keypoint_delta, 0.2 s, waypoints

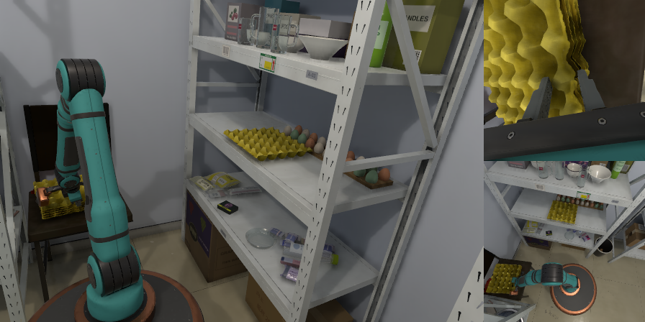R -687 846 1338, -13 84 53, 51 51 -69, 37. Base. Camera 1410, 4 39 92, 99 -10 0

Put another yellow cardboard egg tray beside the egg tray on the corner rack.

R500500500503503496499498502 B500500500
